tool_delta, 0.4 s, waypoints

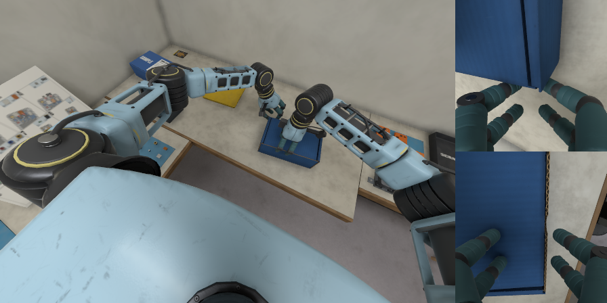R 220 513 292, -1 100 -2, -38 -2 -92, 59, tips 19 -43 131, 19 32 131, -19 32 131, -19 -38 131. L 210 539 460, 45 89 -2, -81 42 41, 18, tips 19 17 131, 19 -17 131, -19 -17 131, -19 17 131. Base. Head 29 63. Camera 601, 0 89 45, 100 0 0

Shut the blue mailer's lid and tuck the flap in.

R500502503498500500507t500501500i500508500m500508500r500498500 L499500501500500500499i500500500m500500500r500500500 B500500500
